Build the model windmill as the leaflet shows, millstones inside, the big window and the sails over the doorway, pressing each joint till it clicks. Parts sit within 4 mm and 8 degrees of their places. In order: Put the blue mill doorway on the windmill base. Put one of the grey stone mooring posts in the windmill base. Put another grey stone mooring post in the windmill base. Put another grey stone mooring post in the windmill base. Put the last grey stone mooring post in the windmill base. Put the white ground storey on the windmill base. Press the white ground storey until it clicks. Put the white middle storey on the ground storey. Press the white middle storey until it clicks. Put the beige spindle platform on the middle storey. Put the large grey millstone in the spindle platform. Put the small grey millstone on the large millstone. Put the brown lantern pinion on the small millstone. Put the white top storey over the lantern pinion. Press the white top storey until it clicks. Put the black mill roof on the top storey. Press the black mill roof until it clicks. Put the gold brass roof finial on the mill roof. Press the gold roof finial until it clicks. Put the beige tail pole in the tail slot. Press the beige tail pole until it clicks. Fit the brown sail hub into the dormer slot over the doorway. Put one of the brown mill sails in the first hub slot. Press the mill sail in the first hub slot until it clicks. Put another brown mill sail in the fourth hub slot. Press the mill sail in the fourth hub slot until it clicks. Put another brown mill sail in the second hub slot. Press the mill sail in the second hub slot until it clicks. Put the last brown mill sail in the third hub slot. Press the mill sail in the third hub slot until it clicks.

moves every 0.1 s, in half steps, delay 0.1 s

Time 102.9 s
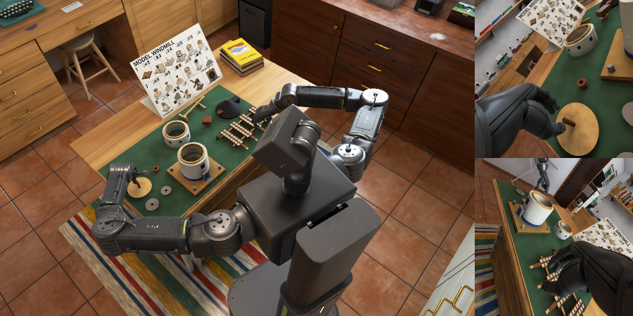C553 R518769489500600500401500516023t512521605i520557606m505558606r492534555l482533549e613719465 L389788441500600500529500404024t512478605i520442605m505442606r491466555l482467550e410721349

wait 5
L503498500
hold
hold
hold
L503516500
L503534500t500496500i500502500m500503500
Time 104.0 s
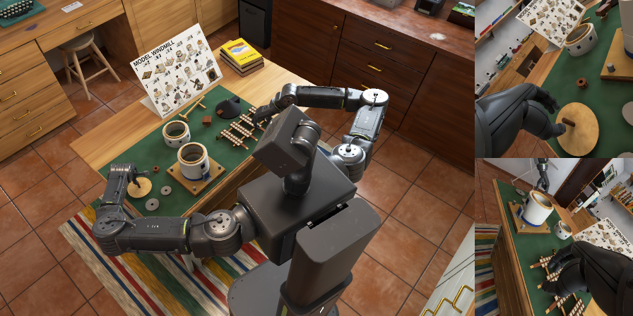C553 R518769489500600500401500516023t512521605i520557606m505558606r492534555l482533549e613719465 L389789441500600500529500404025t512479605i520442605m505442605r491466555l482467550e410721349

L504548498t500493500i500504500m500505500
L504548498502500501500i500505500m500505500
L504532498t500494500i500505500m500505500
Lt500495500i500505500m500505500
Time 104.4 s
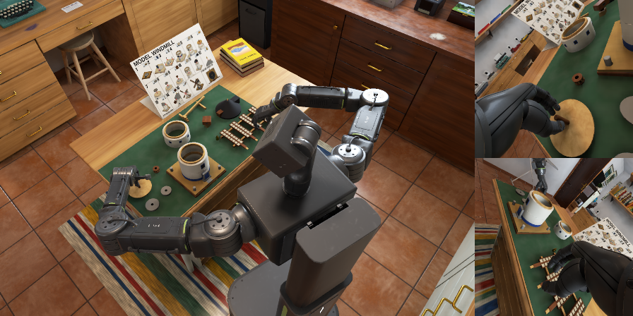C553 R518769489500600500401500516023t512521605i520557606m505558606r492534555l482533549e613719465 L390795441500600500529500404016t512474605i520445605m505446605r491466555l482467550e410724350

L501502498t500495500i500505500m500505500
Lt500494500i500505500m500506500
Lt500499500i500505500m500506500
Li500505500m500500499
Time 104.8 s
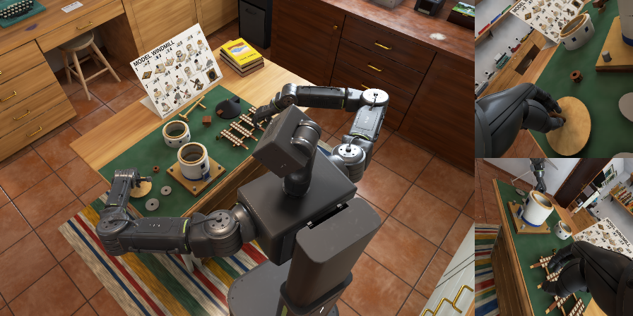C553 R518769489500600500401500516023t512521605i520557606m505558606r492534555l482533549e613719465 L389797441499600500529501404006t512469605i520451605m505451606r491466555l482467550e410725351

Li500505500
Lt500492498i500501499m500504498
Lt501487496i499502498m499507498r500500498l501500498
Lt501489497i499501499
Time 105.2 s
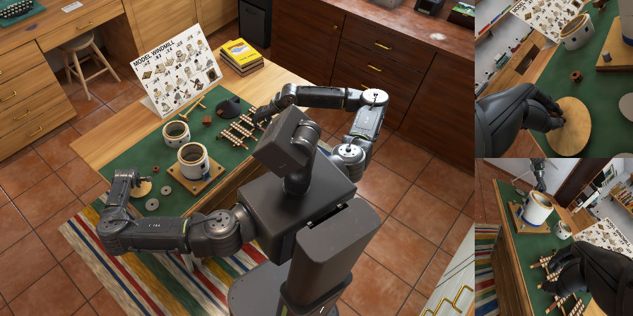C553 R518769489500600500401500516023t512521605i520557606m505558606r492534555l482533549e613719465 L390797441499600500529501404004t512470605i520455606m506452605r491466555l482467550e410725351

Lt501491497r500500497
Lm500506498l500500498
L501484498t500492498i500503499r500500498
L501458498
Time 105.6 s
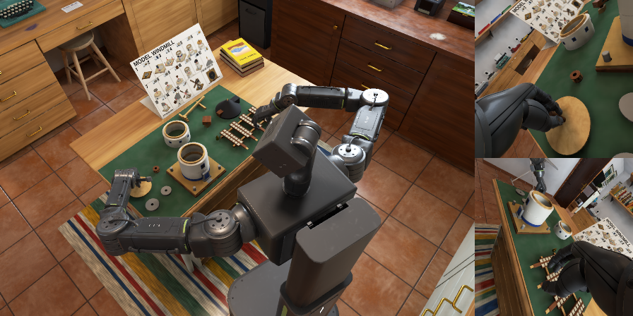C553 R518769489500600500401500516023t512521605i520557606m505558606r492534555l482533549e613719465 L389797441499600500529501404002t513467605i520454606m505452606r491466553l482467548e410725351

L510428503501506498500r500500498l500499498
L527402508502516494500
L550394517502526491500
L571394526501530493500t499491497m500507497r500499499e496464505
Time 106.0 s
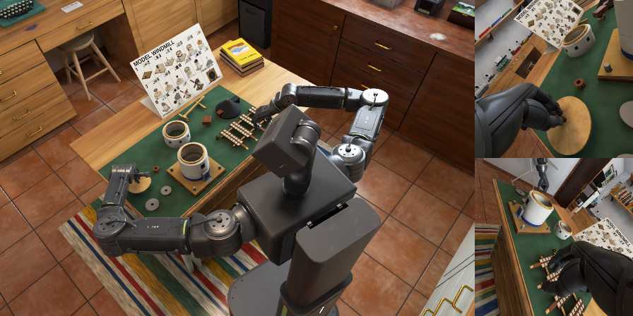C553 R518769489500600500401500516023t512521605i520557606m505558606r492534555l482533549e613719465 L391788442500600501526501403002t513467605i520455605m505452606r492466551l482466545e410721348

L591404534501528493500i499503499r500499499l500499499e498466519
L604412540501526496500t500489496i499504498r500499498
L612422539500524497500l500499498
L617430540501524498500r500499498
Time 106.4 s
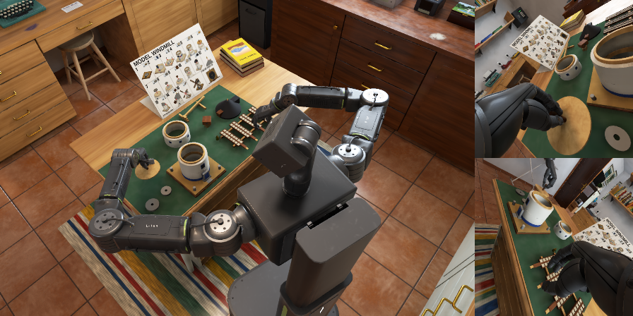C553 R518769489500600500401500516023t512521605i520557606m505558606r492534555l482533549e613719465 L405771447504600501510501400001t513467605i520455605m505452606r492465549l482465544e409716349

L621440540500524500500i499503499
L624448540500524500500e506480556
L627462540500524503500e511478563
L627480537501526506500
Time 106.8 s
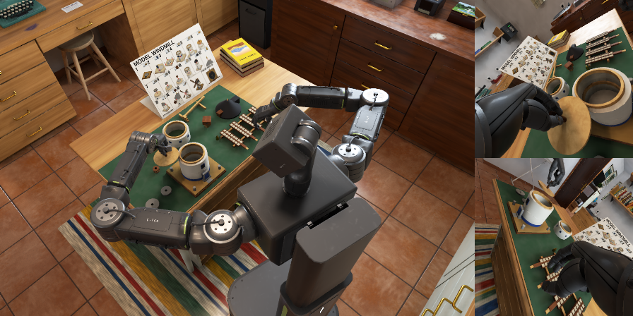C553 R518769489500600500401500516023t512521605i520557606m505558606r492534555l482533549e613719465 L425760454504600501495501400001t513467605i520455605m505452607r492465547l482465543e410712356

L612500530501526506500
L585520519501522506500t499492497i499502499m500507497
L552526508502516504500t499493497m500506497
L526518503r500500501l501500501
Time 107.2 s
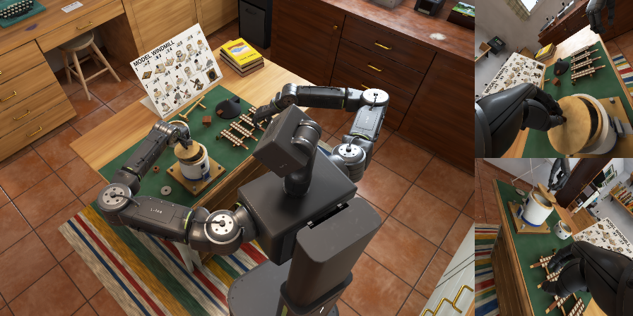C553 R519769489500600500401500516023t512521605i520557606m505558606r492534555l482533549e613719465 L444759460500600500481500402001t513467605i520455605m506452607r492465547l482465543e412711367

hold
L502502497t499492498i499501500
hold
hold
